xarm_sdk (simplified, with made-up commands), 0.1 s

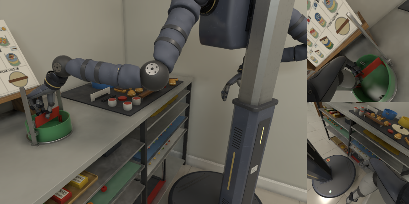R 118 -202 810, -38 7 -92, 63 74 -21, 96, tips 15 -12 123, 21 106 124, 4 106 125, -13 107 122, -28 104 102. L 271 734 887, -6 11 -99, -75 -67 -3, 0, tips 15 -38 124, 24 -55 126, 6 -52 124, -10 -41 59, -21 -40 53. Base. Camera -576 800 1253, 77 -51 -39, -55 -84 0
right.set_servo_cartesian([118.0, -201.8, 809.9, -167.2, -19.1, 135.3])
right.set_gripper_position(850)
right.move_thumb(15.0, -12.1, 123.1)
right.move_index(21.1, 105.7, 124.2)
right.move_middle(4.0, 106.4, 125.3)
right.move_ring(-12.5, 106.8, 121.6)
right.move_little(-28.2, 104.4, 102.2)
left.set_servo_cartesian([270.8, 734.1, 886.6, -178.3, 6.8, -48.1])
left.set_gripper_position(2)
left.move_thumb(15.2, -38.3, 124.3)
left.move_index(24.3, -54.8, 125.5)
left.move_middle(6.3, -52.2, 124.4)
left.move_ring(-10.4, -41.2, 59.2)
left.move_little(-21.4, -40.4, 53.5)
base.move(0.0, 0.0, 0.0)

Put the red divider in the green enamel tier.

right.set_servo_cartesian([118.3, -201.1, 810.0, -167.2, -19.1, 135.2])
right.move_thumb(14.9, -12.0, 123.1)
right.move_index(21.1, 105.6, 124.3)
right.move_middle(3.9, 106.3, 125.3)
right.move_ring(-12.6, 106.7, 121.6)
right.move_little(-28.2, 104.3, 102.2)
left.set_servo_cartesian([271.7, 736.2, 881.5, -178.6, 6.9, -48.1])
left.set_gripper_position(0)
left.move_thumb(14.8, -44.2, 122.4)
left.move_index(23.4, -52.3, 124.0)
left.move_middle(5.9, -48.5, 122.7)
left.move_ring(-10.6, -41.4, 59.0)
left.move_little(-21.0, -40.4, 53.4)
